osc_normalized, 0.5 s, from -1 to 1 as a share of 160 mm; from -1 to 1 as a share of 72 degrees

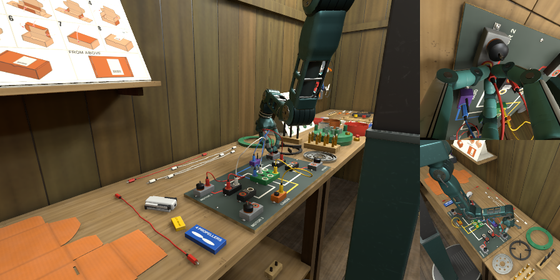R 361 -234 57, -34 8 -94, -92 16 35, 5, tips 0 -9 149, 9 5 150, -10 6 150. Base. Camera -172 689 396, 69 -68 -27, -71 -71 -3

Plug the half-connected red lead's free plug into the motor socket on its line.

[-0.008, 0.002, -0.079, 0.000, 0.000, 0.000, 0.56, 0.000, 0.000, 0.000, 0.000, 0.000, 0.000, 0.000, 0.000, 0.000, 0.000, 0.000, 0.000]
